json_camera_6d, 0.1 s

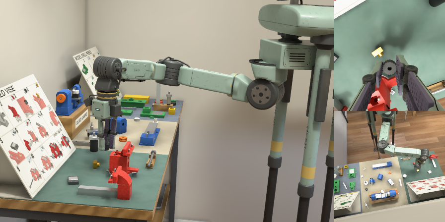R -197 105 1521, -6 97 24, 52 -17 83, 23. Base. Camera 1355, 4 -97 -24
{"arm": {"position": [-0.197, 0.105, 1.521], "rotation": [-0.849, -0.180, 0.497, 0.525, -0.175, 0.833], "gripper": 0.023}, "base": [0.000, 0.000, 0.000]}

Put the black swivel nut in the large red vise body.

{"arm": {"position": [-0.149, 0.117, 1.516], "rotation": [-0.738, -0.202, 0.643, 0.672, -0.150, 0.725], "gripper": 0.000}, "base": [0.000, 0.000, 0.000]}
